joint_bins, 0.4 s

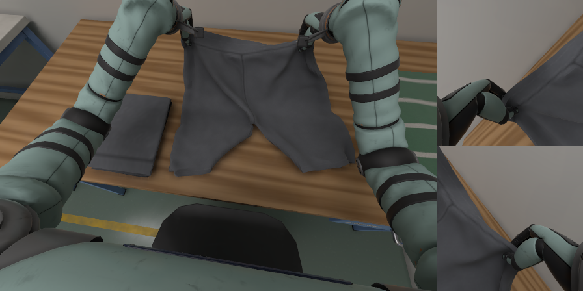R joints 55 24 -13 104 58 -114 62, 610 -138 978, 19 3 -98, 97 16 20, 0, tips 12 37 102, 14 50 104, 3 50 104. L joints 56 32 -19 108 62 -119 79, 599 162 982, 19 0 -98, -98 0 -19, 0, tips 13 -37 102, 15 -50 105, 3 -48 104. Torso joints 203. Base. Head 8 55. Camera 152 10 1301, 41 8 -91, 14 -99 -2

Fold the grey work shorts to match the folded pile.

141 123 141 161 153 65 174 0 128 128 128 128 128 128 128 128 128 144 129 139 153 161 78 160 0 128 128 128 128 128 128 128 128 128 128 128 128 128 128 128
